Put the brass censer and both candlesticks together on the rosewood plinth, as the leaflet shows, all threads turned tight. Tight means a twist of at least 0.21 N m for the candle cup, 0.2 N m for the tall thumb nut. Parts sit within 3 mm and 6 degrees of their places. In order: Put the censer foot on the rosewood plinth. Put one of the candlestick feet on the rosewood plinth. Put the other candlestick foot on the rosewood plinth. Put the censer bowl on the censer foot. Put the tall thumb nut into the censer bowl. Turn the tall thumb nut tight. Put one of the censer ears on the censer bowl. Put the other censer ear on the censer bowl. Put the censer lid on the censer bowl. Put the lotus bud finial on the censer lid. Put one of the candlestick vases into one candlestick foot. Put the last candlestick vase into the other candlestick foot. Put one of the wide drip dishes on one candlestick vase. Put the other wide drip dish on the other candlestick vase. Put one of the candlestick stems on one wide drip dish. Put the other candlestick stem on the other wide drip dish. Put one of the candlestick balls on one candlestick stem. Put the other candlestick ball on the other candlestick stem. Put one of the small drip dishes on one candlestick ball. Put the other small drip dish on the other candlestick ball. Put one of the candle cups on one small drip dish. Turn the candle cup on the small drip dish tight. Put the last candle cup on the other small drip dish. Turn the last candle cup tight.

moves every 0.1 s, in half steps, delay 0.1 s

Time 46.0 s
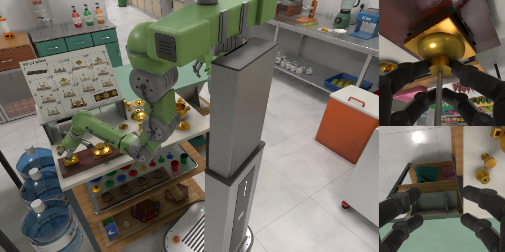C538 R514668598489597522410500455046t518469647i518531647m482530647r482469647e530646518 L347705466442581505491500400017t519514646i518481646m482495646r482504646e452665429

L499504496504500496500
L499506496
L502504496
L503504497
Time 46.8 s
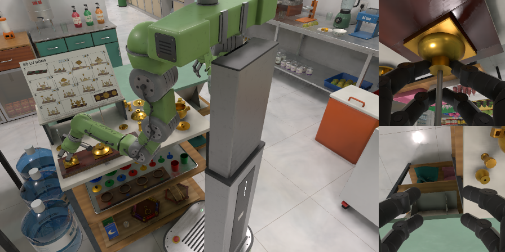C538 R514668598489597522410500455046t518469647i518531647m482530647r482469647e530646518 L346709466443582507491502400017t519515646i518481646m482495646r482504646e452665429

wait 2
L504500499t500484493i501525489m500525486r500475486
Lt501500500i500501500m500501500r500499500
Lt500501500i500499500m500499500r500501500
Lt500501500i500499500m500499500
L501500499t500501499i500499499m500499499r500501499
Lt500502499i500498499m500498499r500502499
Lt500509500i500491500m500488500r500512500
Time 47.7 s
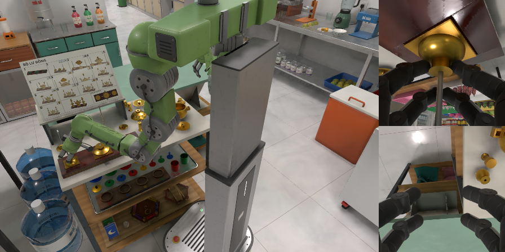C538 R514668598489597522410500455046t518469647i518531647m482530647r482469647e530646518 L346709466443582507491502400023t519518647i518479646m482492647r482507647e452665429

Lt499511500i500489501m500482500r500518500
Lt499507501i500493501
Lt500501500i500498500
Lt500498500i500502500
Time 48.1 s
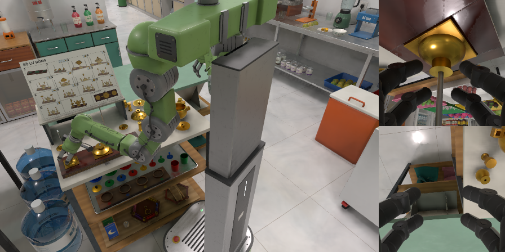C538 R514668598489597522410500455046t518469647i518531647m482530647r482469647e530646518 L346709466443582507491502400042t518528646i518470647m482478647r482522647e452665429

Li500503500
L509486498i500504500r500501500
L524466494
L542442492
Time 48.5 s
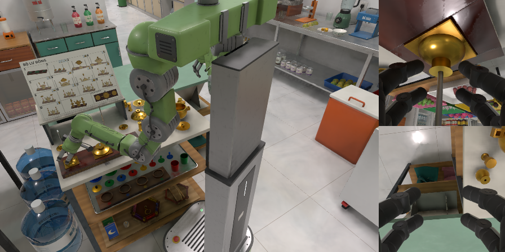C538 R514668598489597522410500455046t518469647i518531647m482530647r482469647e530646518 L347708466443582507491502400037t518526646i518472647m482474647r482525647e452665429

L553422490
L562428482
L568458471
L566474466
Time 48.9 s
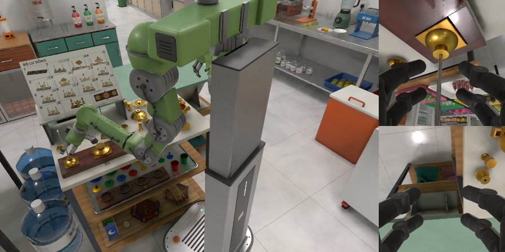C538 R514668598489597522410500455046t518469647i518531647m482530647r482469647e530646518 L357695464443582507491503400036t518526646i518474646m482474647r482526647e459665426

L561468467
L552460475
L544466480
L528476486
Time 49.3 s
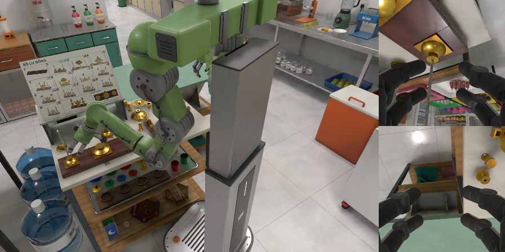C538 R514668598489597522410500455046t518469647i518531647m482530647r482469647e530646518 L370688458443582507491503400036t518526646i518474646m482474647r482526647e470665421

L512488492
hold
hold
hold
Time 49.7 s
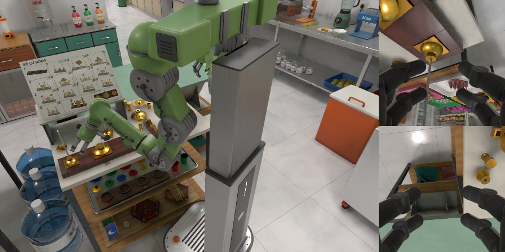C538 R514668598489597522410500455046t518469647i518531647m482530647r482469647e530646518 L373685457443582507491502400036t518526646i518474646m482474647r482526647e472664420

hold
B500499499
B499494495
B495484487
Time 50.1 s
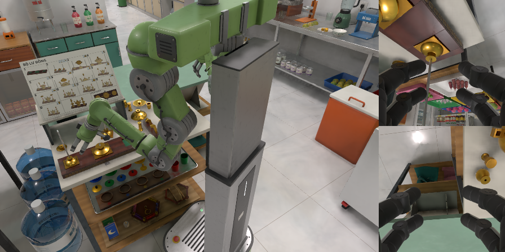C538 R515668598489597522410500456046t518469647i518531647m482530647r482469647e530646518 L373685457443582507491502400036t518526646i518474646m482474647r482526647e472664420

B490472477
B486461468
B482453461
B479446456
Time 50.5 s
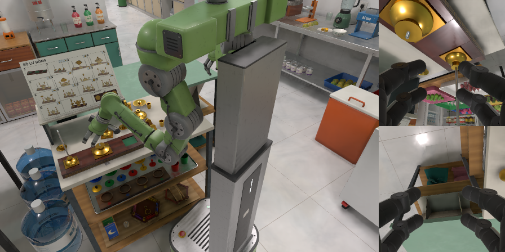C538 R536668604491597523407501462046t518469647i518531647m482530647r482469647e543646523 L385686474444582511484503401036t518526646i518474646m482474647r482526647e480664428

B478442453
B478441452
B478443452
B479447456
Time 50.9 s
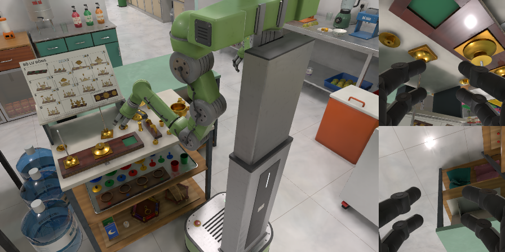C538 R581668613494597524403500475046t518469647i518531647m482530647r482469647e575646531 L413685504446582518471502404036t518526646i518474646m482474647r482526647e499664445

B482453460
B485461467
B490471475
B494481485
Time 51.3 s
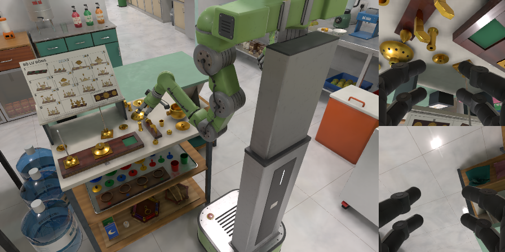C538 R619668615496597524401500486046t518469647i518531647m482530647r482469647e607646534 L440685526448582525460502408036t518526646i518474646m482474647r482526647e520664460

hold
hold
hold
hold
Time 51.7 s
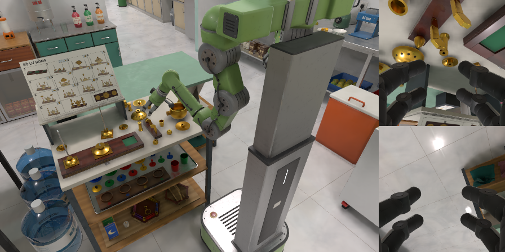C538 R621668615497597524401500487046t518469647i518531647m482530647r482469647e609646534 L441685528448582525459502409036t518526646i518474646m482474647r482526647e522664461

hold
hold
hold
hold
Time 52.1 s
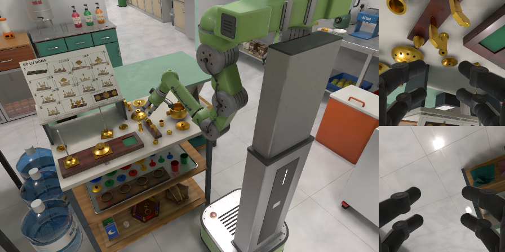C538 R621668615497597524401500487046t518469647i518531647m482530647r482469647e609646534 L441685528448582525459502409036t518526646i518474646m482474647r482526647e522664461

hold
hold
L472506498500492500500
L446510500500482500500
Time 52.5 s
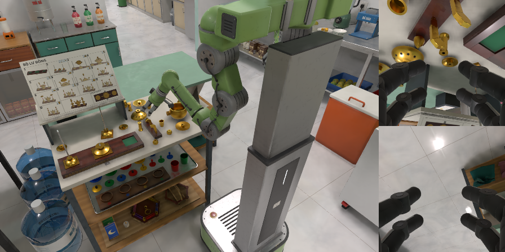C538 R621668615497597524401500487046t518469647i518531647m482530647r482469647e610646534 L441685528448582525460502409036t518526646i518474646m482474647r482526647e522664461

L419516502500472500500
L402520504499466501500
L392524505499462501500
L391524504499460501500
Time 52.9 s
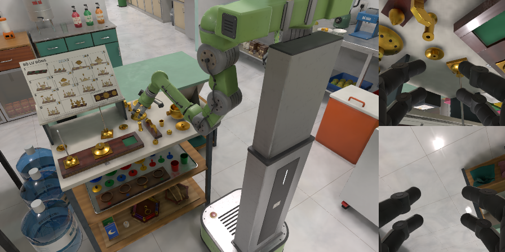C538 R621668615497597524401500487046t518469647i518531647m482530647r482469647e609646534 L423689528444582513479502402036t518526646i518474646m482474647r482526647e513664469

L389522502500458500500
L391520504500460500500
L391522504499460501500
L392526502499464501500
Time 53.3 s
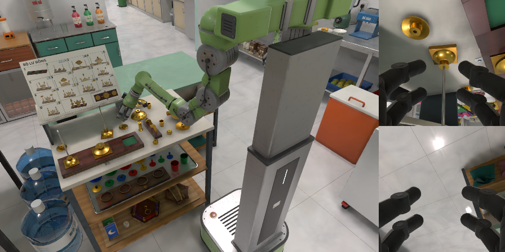C538 R621668615497597524401500487046t518469647i518531647m482530647r482469647e609646534 L397695528443582494511501401036t518526646i518474646m482474647r482526647e492658485

L408532499499470501500
L429536496500478500500
L452538492501488501500
L471532491501494501500
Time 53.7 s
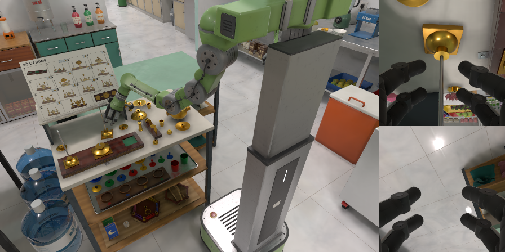C538 R620668615497597524401500487046t518469647i518531647m482530647r482469647e609646534 L382701527445582484527500404036t518526646i518474646m482474647r482526647e480651491

L488522495
hold
hold
hold
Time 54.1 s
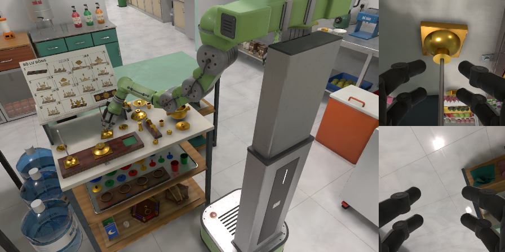C538 R621668615497597524401500487046t518469647i518531647m482530647r482469647e609646534 L379705526445582484529500404036t518526646i518474646m482474647r482526647e477649492

L495508497
L486520494500502500500
L482526492
L482528492
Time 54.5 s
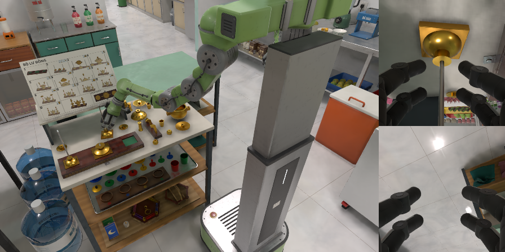C538 R621668615497597524401500487046t518469647i518531647m482530647r482469647e609646534 L377708526445582484528500404036t518526646i518474646m482474647r482526647e476649493

L485522495
L488520495
L490514495
L495508497
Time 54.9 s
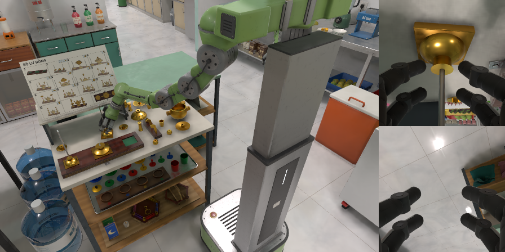C538 R621668615497597524401500487046t518469647i518531647m482530647r482469647e609646534 L374713525445582484528500404036t518526646i518474646m482474647r482526647e472646493

L497502497
L500500497
hold
Lt500498500i500503500m500503500r500497500
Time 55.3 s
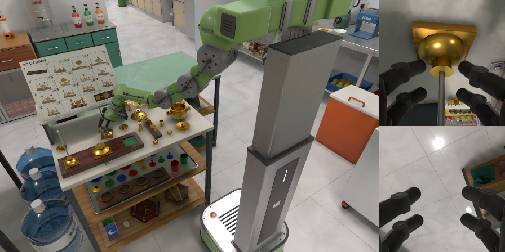C538 R621668615497597524401500487046t518469647i518531647m482530647r482469647e609646534 L373714525445582484528500404036t518526646i518474646m482474647r482526647e471645494

Lt500495500i500505500m500505500r500495500
Lm500505500r500495500
Lt500496500i500505500m500505500r500495500
Lt500496500i500500501m500505500r500495500
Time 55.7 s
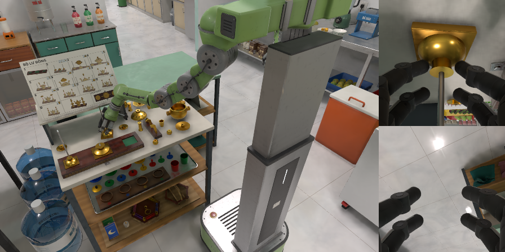C538 R621668615497597524401500487046t518469647i518531647m482530647r482469647e609646534 L373714525445582484528500404027t518521646i518478647m482479647r482521647e471645494

Lt500496500i500499500m500505500r500495500
Lt500496500i500499500m500505500r500495500
L501498499t500501500m500505500r500495500
Lm500505500r500495500
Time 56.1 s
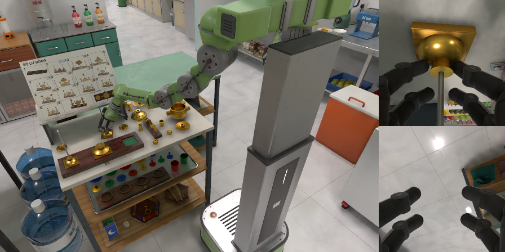C538 R621668615497597524401500487046t518469647i518531647m482530647r482469647e609646534 L373714524445582484528500404025t518518647i518477647m482484647r482516647e471645494

Lm500505500r500495500
Lm500505500r500495500
Lm500505500r500494500
Lm500505500r500494500
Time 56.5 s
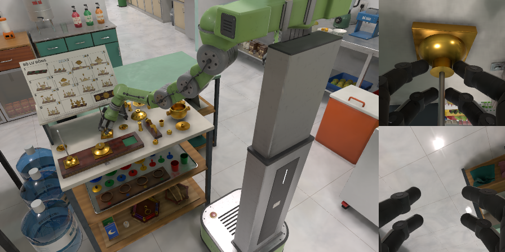C538 R621668615497597524401500487046t518469647i518531647m482530647r482469647e609646534 L373714525445582484528500404026t518520647i518477647m482490647r482510647e471645494

Li500502500m500503500r500497500
Lt500487495i500520493m500517491r500483491
Lt500498500i500503499m500503499r500497499
Lt500496499i500508498m500507497r500492497
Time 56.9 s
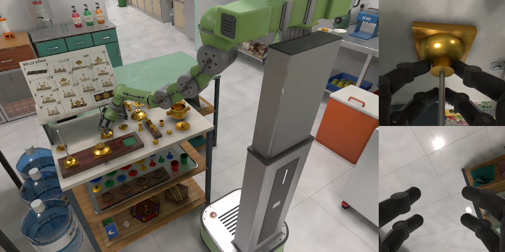C538 R621668615497597524401500487046t518469647i518531647m482530647r482469647e609646534 L373714525445582484528500404021t519518646i518481646m482494646r482505646e471645494

Lt500483493i500523490m500524486r500475486
Lt500472485i500538478m500538472r500461471
Lt500469482i500542473m500542466r500458465
Lt500469482i500542474m500542467
hold
Li500541475
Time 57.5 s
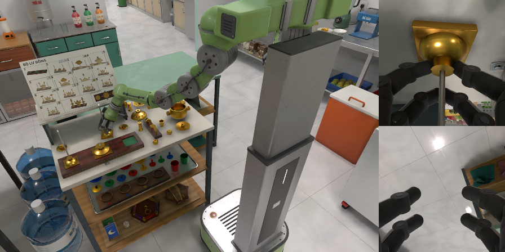C538 R621668615497597524401500487046t518469647i518531647m482530647r482469647e609646534 L373714524445582485528501404018t519517646i518483645m482495646r482504646e471645493

hold
hold
L503476500
L506454498499498501500
L522436486500492503500
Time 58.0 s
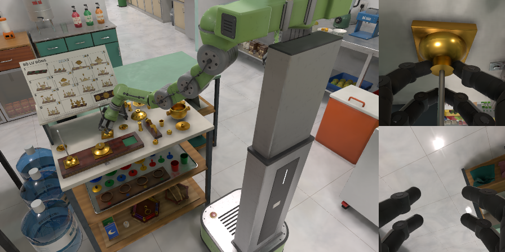C538 R621668615497597524401500487046t518469647i518531647m482530647r482469647e610646534 L374714524446582484528500404017t519516645i518483645m482495646r482504646e472646493

L553434469500486500500
L578448455501482499500
L585458451501480501500
L588468448500478500500
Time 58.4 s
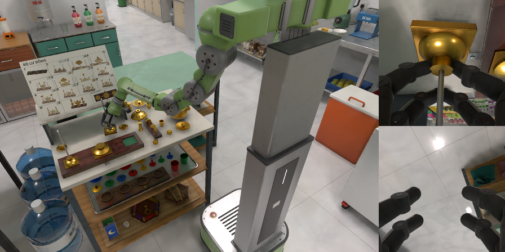C538 R620668615497597524401500487046t518469647i518531647m482530647r482469647e609646534 L383703519447582480535500406017t519516645i518483645m482495646r482504646e481653488

L585470448500476500500
L584474450500476500500
L579478451500478500500
L562498461499484499500
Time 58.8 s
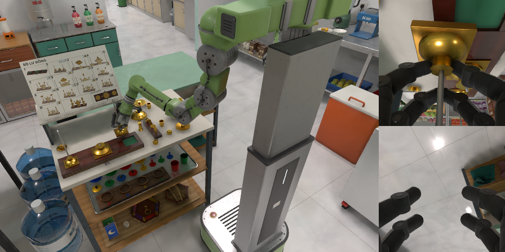C538 R620668615497597524401500487046t518469647i518531647m482530647r482469647e609646534 L401698509450582473549501413017t519516645i518483645m482495646r482504646e494659481

L541520474500488497500
L521534487
L507532496
L501518499
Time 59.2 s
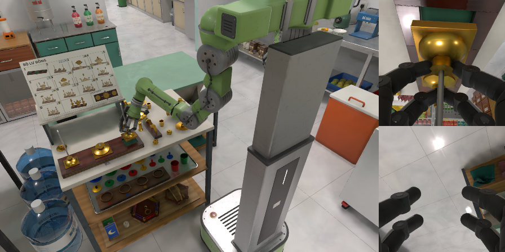C538 R621668615497597524401500487046t518469647i518531647m482530647r482469647e609646534 L410702504454583469556501417017t519516645i518483645m482495646r482504646e500662477

L501502499
hold
hold
hold
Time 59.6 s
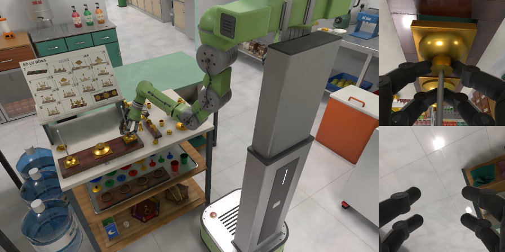C538 R620668615497597524401500487046t518469647i518531647m482530647r482469647e609646534 L410705503454583469556500417017t519516645i518483645m482495646r482504646e501663477

L503500497503502503500
L502506496504504504500t499470483i501542474
L502508496503504503500
L500504497
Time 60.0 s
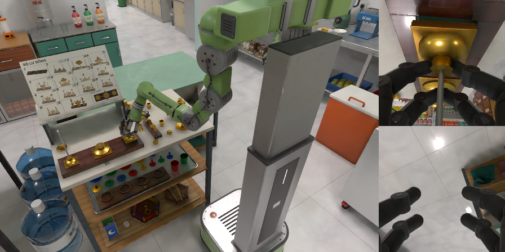C538 R620668615497597524401500487046t518469647i518531647m482530647r482469647e609646534 L410706503452583470555502417017t519516645i518483645m482495646r482504646e502664476

L501504499
L504506499
L503506500
L503506500
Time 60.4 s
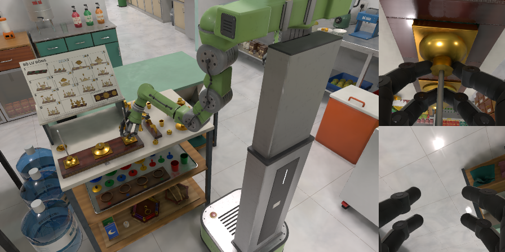C538 R620668615497597524401500487046t518469647i518531647m482530647r482469647e609646534 L410707503451582471555503416017t518516645i518483645m482495646r482504646e503664475

L500504500
hold
hold
L501500499501500501500t500476488i501533482m500534477r500466476
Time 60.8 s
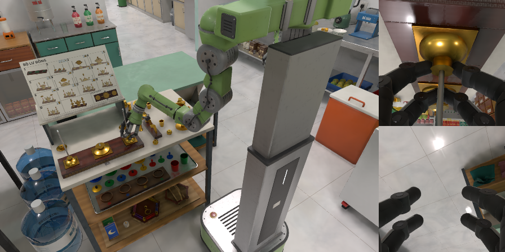C538 R621668615497597524401500487046t518469647i518531647m482530647r482469647e609646534 L410709503451582471555503416017t518516645i518483645m482495646r482504646e503664475

Lt500492497i500512496m500513494r500487494
Lt500501500i500500501m500499500r500501500
Lt500501500i500499500
Lt500501499i500498499m500499499r500501499
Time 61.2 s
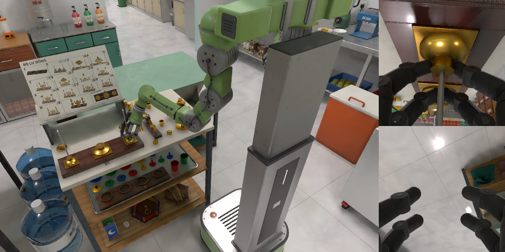C538 R621668615497597524401500487046t518469647i518531647m482530647r482469647e609646534 L410709503451582471555504416020t518518646i518482646m482494646r482505647e503664475

Lt500501499i500498499m500499499r500501499
Lt500505500i500494500m500494500r500506500
Lt500511501i500490501m500484501r500516501
Lt500509501i500493501m500484501r500517501
